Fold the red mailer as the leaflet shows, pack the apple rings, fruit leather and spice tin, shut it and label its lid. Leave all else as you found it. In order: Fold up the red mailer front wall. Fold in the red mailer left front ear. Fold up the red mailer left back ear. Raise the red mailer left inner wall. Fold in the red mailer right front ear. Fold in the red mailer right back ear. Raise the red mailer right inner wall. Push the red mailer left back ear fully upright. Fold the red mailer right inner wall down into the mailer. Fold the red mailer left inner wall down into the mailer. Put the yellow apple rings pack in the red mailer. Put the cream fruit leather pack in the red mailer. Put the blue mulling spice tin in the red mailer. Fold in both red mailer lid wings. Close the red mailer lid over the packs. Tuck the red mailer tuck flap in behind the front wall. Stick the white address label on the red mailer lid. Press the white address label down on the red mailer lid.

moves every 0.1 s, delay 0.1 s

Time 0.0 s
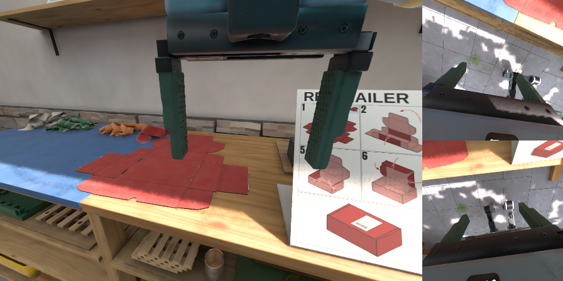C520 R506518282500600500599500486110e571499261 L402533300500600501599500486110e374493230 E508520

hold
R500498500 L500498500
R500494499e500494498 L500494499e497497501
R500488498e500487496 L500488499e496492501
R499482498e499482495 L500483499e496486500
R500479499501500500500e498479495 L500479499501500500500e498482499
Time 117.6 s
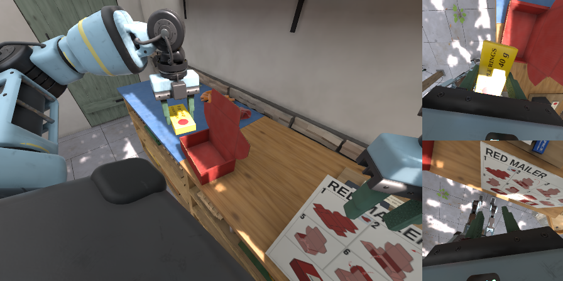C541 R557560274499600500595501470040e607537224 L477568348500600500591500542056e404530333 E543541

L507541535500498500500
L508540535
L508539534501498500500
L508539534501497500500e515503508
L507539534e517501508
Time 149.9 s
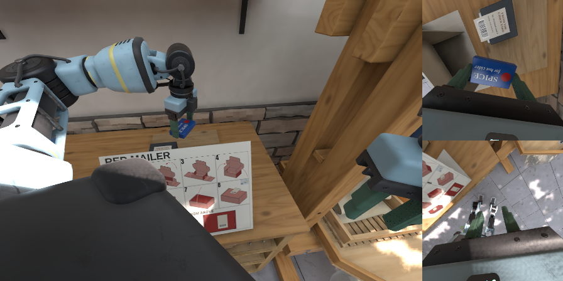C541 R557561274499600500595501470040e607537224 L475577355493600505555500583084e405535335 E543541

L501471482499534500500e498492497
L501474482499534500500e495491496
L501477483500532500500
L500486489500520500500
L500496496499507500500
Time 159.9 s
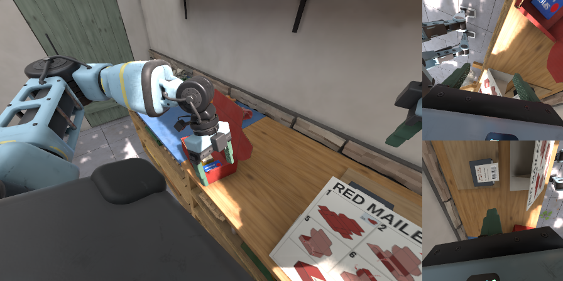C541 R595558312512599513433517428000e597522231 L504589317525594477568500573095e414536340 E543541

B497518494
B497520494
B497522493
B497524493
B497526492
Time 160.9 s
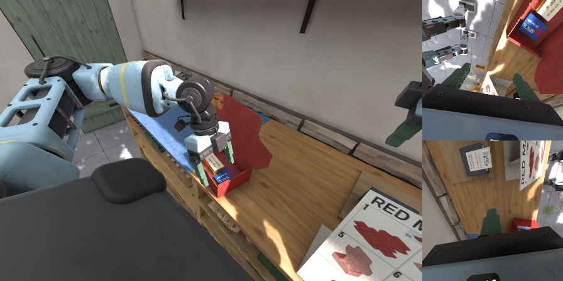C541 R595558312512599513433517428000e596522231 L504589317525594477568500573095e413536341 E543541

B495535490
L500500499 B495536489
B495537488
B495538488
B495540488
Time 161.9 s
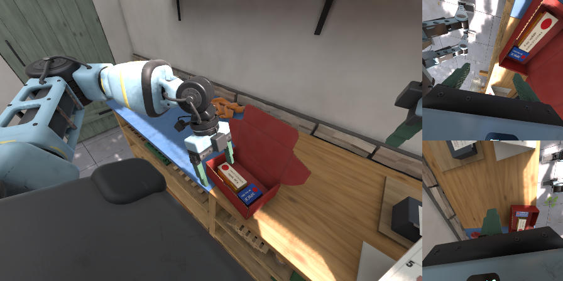C541 R595558312512599513433517428000e598522230 L504589317525594477568500573095e414536340 E543541

B495540488
B495541488
B494541487
B494540487
B495539488
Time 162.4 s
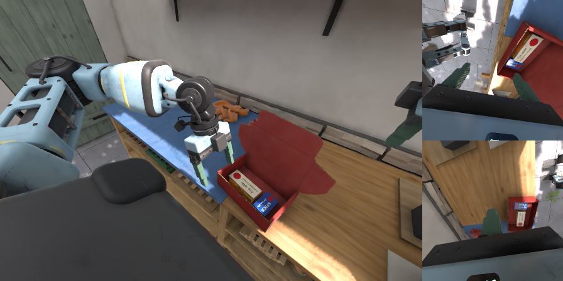C541 R595558312512599513433517428000e596522231 L504589317525594477568500573095e413536341 E543541

B495539489
B495538489
B495537489
B495536489
B495535489
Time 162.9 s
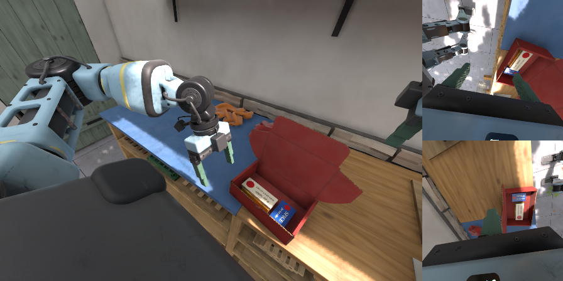C541 R595558312512599513433517428000e596522231 L504589317525594477568500573095e414536341 E543541

B496534489
B496532490
B496531491
B496529492
B496527492
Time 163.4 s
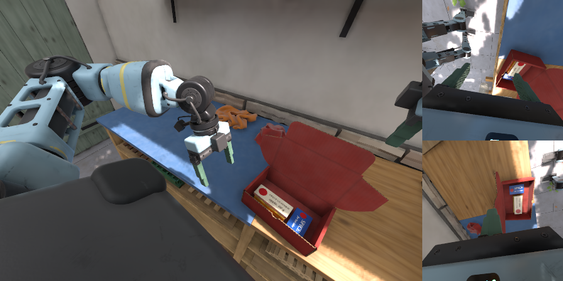C541 R595558312512599513433517428000e597522231 L504589317525594477568500573095e414536341 E543541

B496525492
B497523492
B497521493
B497519494
B498518495
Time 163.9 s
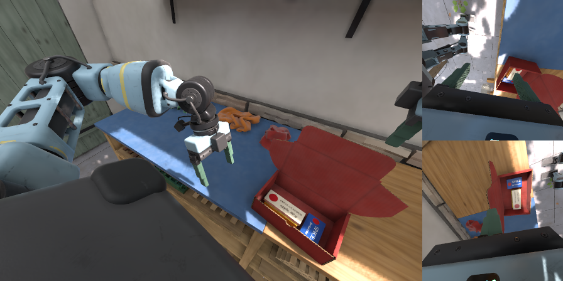C541 R595558312512599513433517428000e597522231 L504589317525594477568500573095e414536340 E543541

B498516496
B498513496
B498510497
B499508497
B499506498
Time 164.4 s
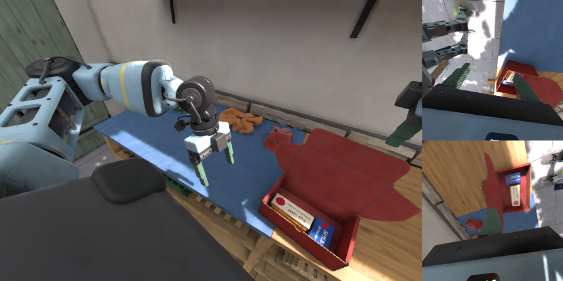C541 R595558312512599513433517428000e598522230 L504589317525594477568500573095e414536340 E543541

hold
R500500500 B500501500
hold
hold
hold
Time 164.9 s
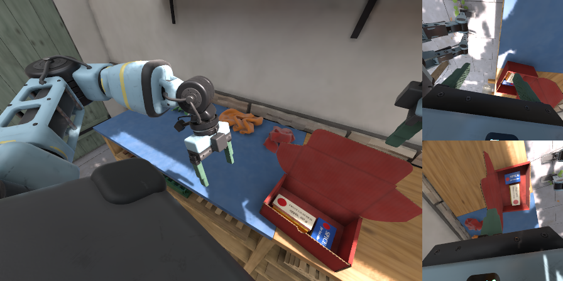C541 R595558312512599513433517428000e598522230 L504589317525594477568500573095e414536340 E543541

hold
E491502
E466509
E433518
E401527
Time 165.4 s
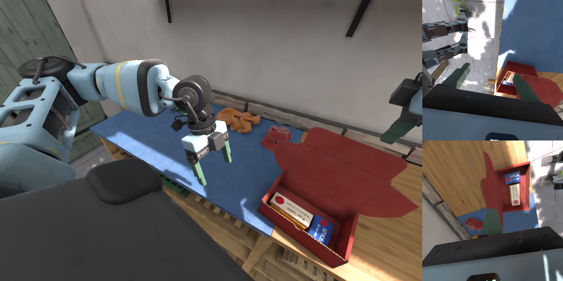C542 R589557319511599513438517423000e597521238 L498589317526594479563500578095e407536333 E539542

E380533
E376534
E390530
E420522
hold
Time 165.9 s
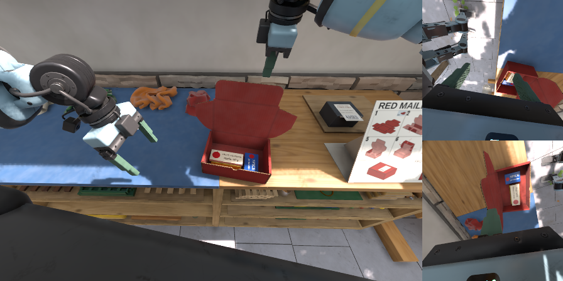C552 R517554356501599517496517402000e572518296 L445585301534594498504500600095e362532260 E502552

hold
hold
hold
hold
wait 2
R503508512 L502504523501498494460
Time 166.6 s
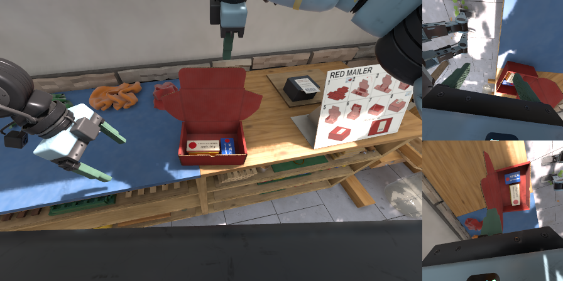C554 R509553357500599517502517402000e568517301 L440585298534594501498500600095e360532251 E499553

R506516522 L504508546501496487460
R506520520 L504511556501496485460
R503517511 L504511557502496485460e511509522
R501514503 L505510555502496484460e513510524
R501511500 L505509556502495484460
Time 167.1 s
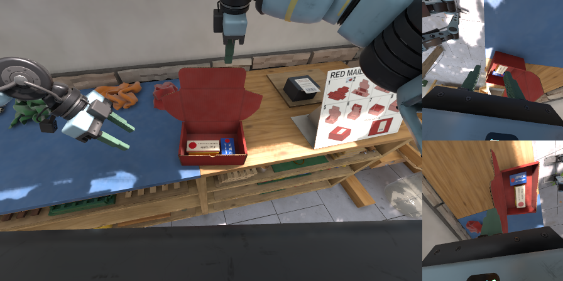C554 R511561364500599517502517401000e566522302 L442589322554584505492499600038e365536261 E499553

R500509498 L504509557503495485470
R500507496 L505509557503495485500
R500507493 L507509556502495484500
R500508490 L508508554502496485500
R500509486 L511506545502497489500
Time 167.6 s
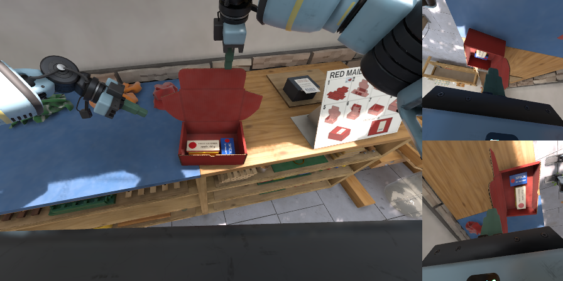C553 R511563363499598518502518402000e569523303 L445593352575565513483500599000e377548276 E499553

R500511482 L514503532501497492500e523510520
R500515477 L510500517
R500520475 L503500507
R500527475
R500534479
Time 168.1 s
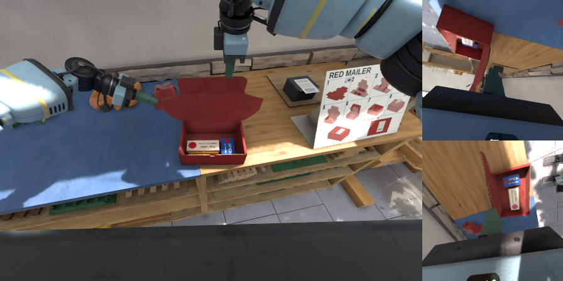C553 R511566352499598518502519402000e578525303 L449594363580558516480500598000e383551282 E499553

R500535484
R500533488
R500532494
R500530500
R500525504
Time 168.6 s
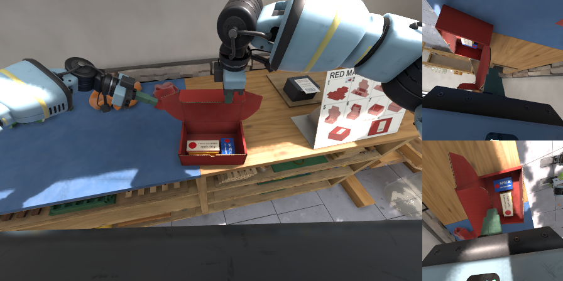C553 R511582345500598517502517402000e582532302 L449594363580558516480500598000e383551282 E499553

R500520506
R500512504
R500505502
hold
hold
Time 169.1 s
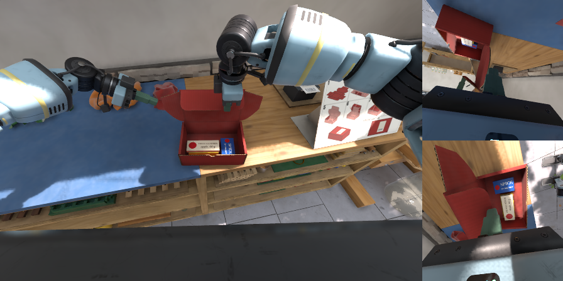C553 R511589346499599517503517402000e581535303 L449594363580558516480500598000e383551282 E499553

R506495486
R513488473
R527484479500500504500
R539485492500501508500
R546492502499501513500e554505476
